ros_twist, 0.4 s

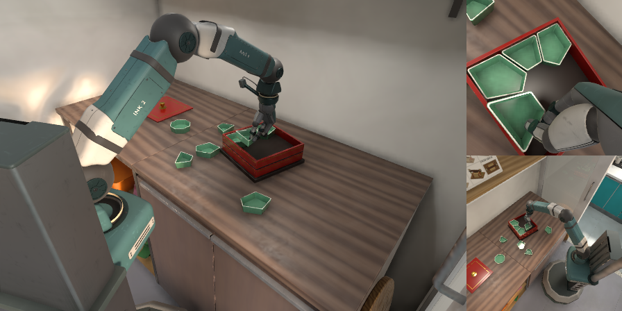R 532 -275 124, -51 31 -80, 69 -41 -60, 0, tips 34 51 119, 21 50 122, 5 40 64. Base. Camera -333 -409 640, 81 20 -56, 25 -97 1

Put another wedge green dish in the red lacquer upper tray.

twist: {linear: {x: 0.002, y: 0.000, z: -0.013}, angular: {x: 0.00, y: 0.00, z: 0.00}}
gripper: {position: 0.000}
thumb: {thumb_x: 0.000, thumb_y: 0.000, thumb_z: 0.000}
index: {index_x: 0.000, index_y: 0.000, index_z: 0.000}
middle: {middle_x: 0.000, middle_y: 0.000, middle_z: 0.000}
cmd_vel: {linear: {x: 0.000, y: 0.000}, angular: {z: 0.000}}
